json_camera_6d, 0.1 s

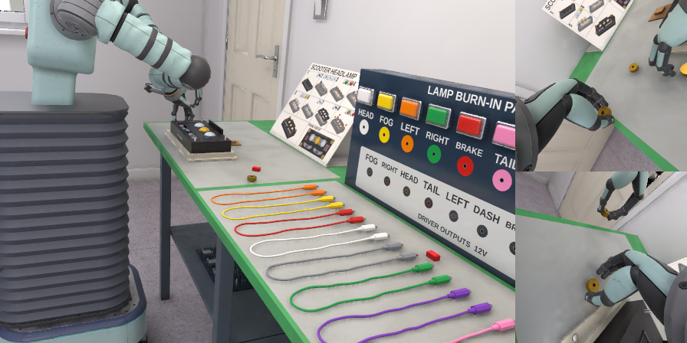R -273 -170 1587, -7 95 31, 60 -21 77, 38, tips 13 14 104, 17 65 106, 4 65 105. L -261 -259 1712, -7 95 31, -100 -6 -6, 16, tips 13 -25 104, 17 -53 105, 3 -54 105. Base. Camera 381, 7 -95 -31
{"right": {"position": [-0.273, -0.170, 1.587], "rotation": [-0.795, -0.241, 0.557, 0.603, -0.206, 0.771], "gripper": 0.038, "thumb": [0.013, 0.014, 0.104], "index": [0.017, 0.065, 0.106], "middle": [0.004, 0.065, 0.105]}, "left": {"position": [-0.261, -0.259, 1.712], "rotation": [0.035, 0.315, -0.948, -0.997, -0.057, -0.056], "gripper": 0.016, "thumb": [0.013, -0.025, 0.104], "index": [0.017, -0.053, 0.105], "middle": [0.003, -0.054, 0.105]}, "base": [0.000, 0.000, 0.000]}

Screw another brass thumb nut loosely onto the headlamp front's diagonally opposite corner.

{"right": {"position": [-0.274, -0.161, 1.590], "rotation": [-0.794, -0.247, 0.555, 0.603, -0.208, 0.770], "gripper": 0.038, "thumb": [0.013, 0.014, 0.104], "index": [0.017, 0.065, 0.106], "middle": [0.004, 0.065, 0.105]}, "left": {"position": [-0.261, -0.260, 1.712], "rotation": [0.035, 0.315, -0.949, -0.997, -0.057, -0.056], "gripper": 0.001, "thumb": [0.013, -0.035, 0.102], "index": [0.017, -0.048, 0.104], "middle": [0.004, -0.048, 0.103]}, "base": [0.000, 0.000, 0.000]}
